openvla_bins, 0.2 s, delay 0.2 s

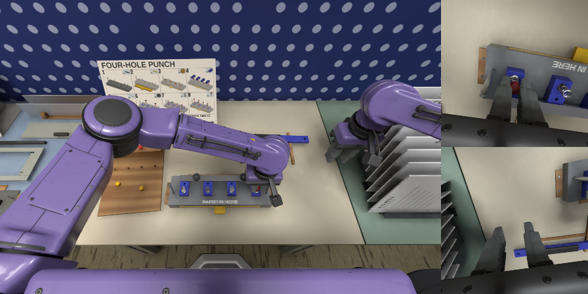R 323 27 577, 0 54 84, -100 0 0, 29. L 119 128 663, -1 53 85, -100 0 -1, 14. Base. Head 0 57. Camera 717, 0 -54 -84

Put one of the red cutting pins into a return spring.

128 128 128 128 128 128 81 128 128 128 128 128 128 80 128 128 128 128 128
